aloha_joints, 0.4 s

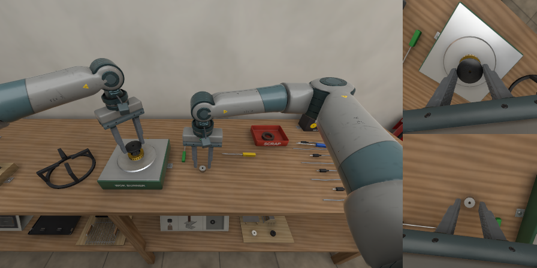R joints 90 34 -95 114 -92 85 -82, 539 -131 39, 0 0 -100, 31 95 0, 42. L joints 94 28 -87 96 -86 94 -82, 624 111 123, 0 0 -100, -50 87 0, 58. Torso joints 692. Base. Head -15 40. Camera 139 -22 547, 74 -19 -65, -25 -97 0
[1.645, 0.484, -1.526, 1.671, -1.503, 1.646, -1.427, 0.45, 1.579, 0.602, -1.661, 1.994, -1.605, 1.490, -1.438, 0.32, 0.692, 0.000, 0.000, 0.000, -0.255, 0.702]

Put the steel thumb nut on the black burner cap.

[1.644, 0.484, -1.526, 1.670, -1.504, 1.646, -1.428, 0.38, 1.571, 0.603, -1.665, 1.994, -1.615, 1.485, -1.439, 0.32, 0.692, 0.000, 0.000, 0.000, -0.254, 0.701]
